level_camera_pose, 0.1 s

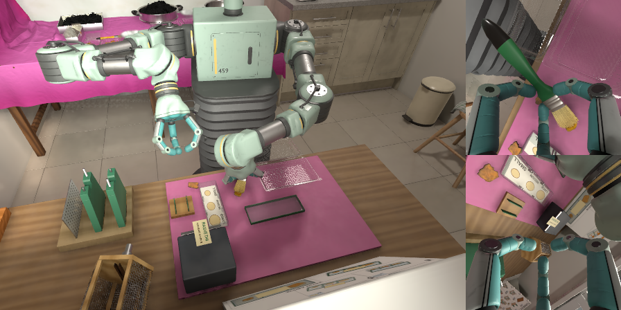R -131 487 540, 21 74 -64, 32 -67 -67, 27, tips 0 -21 133, 19 11 132, -19 10 133. L 37 645 634, 13 84 53, 93 8 -36, 30, tips 0 25 132, 18 -11 131, -21 -12 131. Base. Camera 688, 1 67 74, 100 -1 0
R467622385521574436532433433027t500500500i500500500m500500500 L509661408513584553593508464030t500500500i500500500m500500500 B500500500

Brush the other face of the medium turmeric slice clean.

L510659411513584553593508464015t500494497i500502499m502505498
